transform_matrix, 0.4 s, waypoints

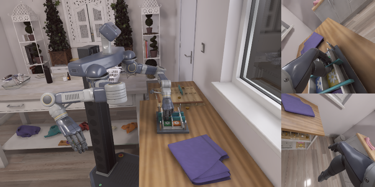R 140 -526 202, 0 0 -100, 96 -27 0, 96, tips 15 -12 123, 21 106 124, 4 106 125, -13 107 122, -28 104 102. L 413 43 62, 2 -1 -100, -36 93 -2, 1, tips 15 -39 124, 24 -54 125, 6 -55 125, -10 -43 55, -22 -42 51. Base. Camera 715 -1077 755, -36 84 -40, 93 37 -5
right matrix: 0.266 0.964 0.001 0.140 0.964 -0.266 0.002 -0.526 0.002 0.001 -1.000 0.202; gripper: 0.096; thumb: 0.015 -0.012 0.123; index: 0.021 0.106 0.124; middle: 0.004 0.106 0.125; ring: -0.013 0.107 0.122; little: -0.028 0.104 0.102
left matrix: -0.934 -0.356 0.024 0.413 -0.357 0.934 -0.015 0.043 -0.017 -0.022 -1.000 0.062; gripper: 0.001; thumb: 0.015 -0.039 0.124; index: 0.024 -0.054 0.125; middle: 0.006 -0.055 0.125; ring: -0.010 -0.043 0.055; little: -0.022 -0.042 0.051
base: 0.000 0.000 0.000

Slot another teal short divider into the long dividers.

right matrix: 0.268 0.963 0.005 0.140 0.963 -0.268 0.003 -0.526 0.005 0.004 -1.000 0.203
left matrix: -0.934 -0.356 0.023 0.413 -0.357 0.934 -0.014 0.043 -0.017 -0.021 -1.000 0.061; gripper: 0.002; thumb: 0.015 -0.037 0.124; index: 0.024 -0.056 0.125; middle: 0.006 -0.056 0.125; ring: -0.010 -0.044 0.055; little: -0.021 -0.042 0.051
base: 0.000 0.000 0.001
